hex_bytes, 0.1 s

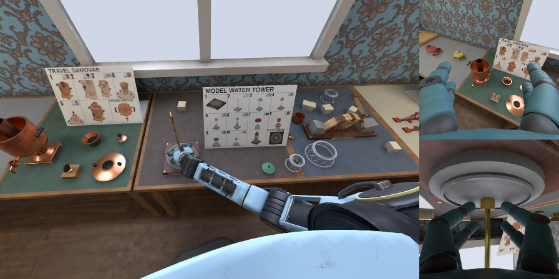R -139 667 415, -36 64 68, -89 0 -46, 38, tips 19 -28 131, 19 26 131, -19 27 131, -19 -27 131. L -604 214 170, -43 38 82, 88 0 47, 112, tips 19 66 131, 19 -66 131, -19 -66 131, -19 66 131. Base. Head -18 54. Camera 722, 0 81 59, 100 0 0

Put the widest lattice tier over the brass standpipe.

800800800800800800AD08008008008008008008007EB80380080C7FF800800800800800800000800800800800800800800800800800800800800800800800800
